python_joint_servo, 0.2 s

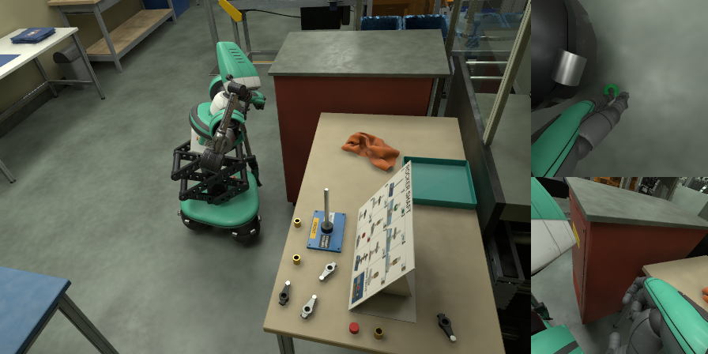R joints 110 108 -14 128 149 -93 30, 288 -234 995, -14 31 -94, 91 42 0, 29, tips 16 17 107, 16 78 108, 6 43 74, -10 40 66, -22 39 60. L joints 40 31 -98 51 -9 -25 -45, 279 307 101, 65 36 -66, 56 36 75, 28, tips 63 -92 85, 33 -135 106, 5 -134 119, -20 -126 113, -45 -108 98. Torso joints 18. Base. Camera 263 -1794 1922, 1 75 -66, 99 -12 -12
right.servo_j([1.927, 1.889, -0.251, 2.242, 2.599, -1.619, 0.519])
right.gripper.move(0.029)
right.move_thumb(0.016, 0.017, 0.107)
right.move_index(0.016, 0.078, 0.108)
right.move_middle(0.006, 0.043, 0.074)
right.move_ring(-0.010, 0.040, 0.066)
right.move_little(-0.022, 0.039, 0.060)
left.servo_j([0.692, 0.539, -1.707, 0.895, -0.153, -0.440, -0.778])
left.gripper.move(0.028)
left.move_thumb(0.063, -0.092, 0.085)
left.move_index(0.033, -0.135, 0.106)
left.move_middle(0.005, -0.134, 0.119)
left.move_ring(-0.020, -0.126, 0.113)
left.move_little(-0.045, -0.108, 0.098)
torso.move(0.018)
base.move(0.000, 0.000, 0.000)

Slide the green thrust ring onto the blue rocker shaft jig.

right.move_index(0.016, 0.078, 0.107)
right.move_middle(0.006, 0.044, 0.075)
right.move_little(-0.021, 0.039, 0.059)
left.gripper.move(0.032)
left.move_thumb(0.069, -0.087, 0.086)
left.move_index(0.033, -0.133, 0.107)
left.move_middle(0.005, -0.140, 0.115)
left.move_ring(-0.021, -0.131, 0.109)
left.move_little(-0.046, -0.111, 0.096)
